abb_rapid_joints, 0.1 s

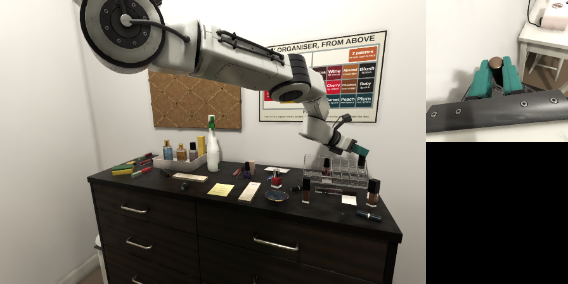R joints 26 81 -117 35 -147 48 97, 1102 -247 123, 64 -63 -44, -70 -71 0, 22. Torso joints 562. Base. Camera 138 -350 361, 73 65 -22, 66 -75 -5
MoveAbsJ [25.5,81.5,-116.6,34.8,-147.0,47.8,96.9], vmax, fine, tool0;
g_MoveTo 21.8;
Set_torso [562.2];
Set_base [0.0,0.0,0.0];

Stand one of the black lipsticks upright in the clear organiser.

MoveAbsJ [24.4,80.0,-116.3,32.1,-147.7,46.6,97.0], vmax, fine, tool0;
g_MoveTo 15.4;
